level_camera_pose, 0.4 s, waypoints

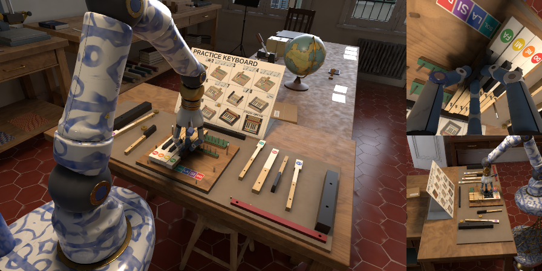R -24 518 725, -4 100 2, -89 -4 45, 19, tips 0 -14 147, 16 11 147, -16 11 146. Base. Camera 585, 3 55 84, 100 -5 0
R494629431496600502411496545019t500500500i500500500m500500500 B500500500

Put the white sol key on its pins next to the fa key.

R497622431496600502411496545033t500491500i504501500m495502501
